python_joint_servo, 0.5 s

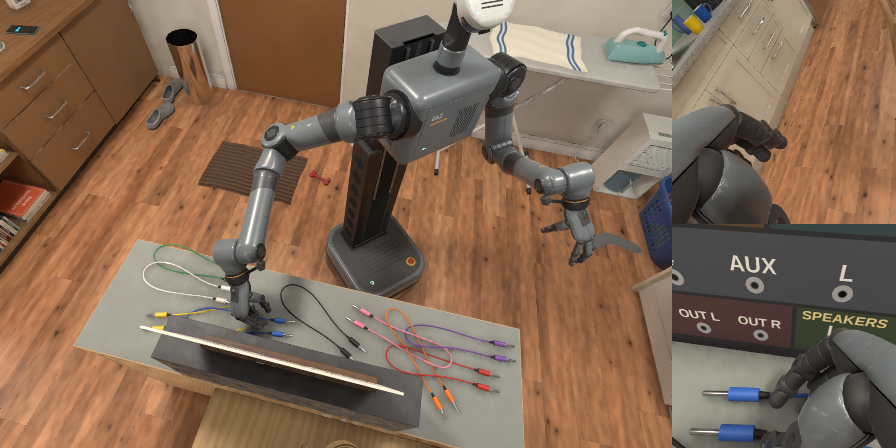R joints -45 41 39 97 81 -48 18, 250 -658 42, 33 44 -84, 62 -77 -16, 9, tips 17 28 124, 25 65 125, 6 44 75, -13 40 67. L joints 9 17 -18 125 4 -93 26, 524 187 165, 0 0 -100, -100 0 0, 96, tips 17 13 122, 29 -106 123, 6 -107 125, -18 -107 121. Torso joints 714. Base. Camera 609 -681 1076, -43 30 -85, 50 86 5
right.servo_j([-0.792, 0.716, 0.678, 1.694, 1.420, -0.831, 0.320])
right.gripper.move(0.009)
right.move_thumb(0.017, 0.028, 0.124)
right.move_index(0.025, 0.065, 0.125)
right.move_middle(0.006, 0.044, 0.075)
right.move_ring(-0.013, 0.040, 0.067)
left.servo_j([0.151, 0.293, -0.306, 2.183, 0.075, -1.625, 0.450])
left.gripper.move(0.096)
left.move_thumb(0.017, 0.013, 0.122)
left.move_index(0.029, -0.106, 0.123)
left.move_middle(0.006, -0.107, 0.125)
left.move_ring(-0.018, -0.107, 0.121)
torso.move(0.714)
base.move(0.000, 0.000, 0.000)

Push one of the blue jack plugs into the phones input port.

right.servo_j([-0.749, 0.701, 0.615, 1.673, 1.397, -0.803, 0.288])
right.gripper.move(0.000)
right.move_thumb(0.017, 0.034, 0.123)
right.move_index(0.024, 0.059, 0.124)
right.move_middle(0.006, 0.044, 0.072)
right.move_ring(-0.013, 0.040, 0.064)
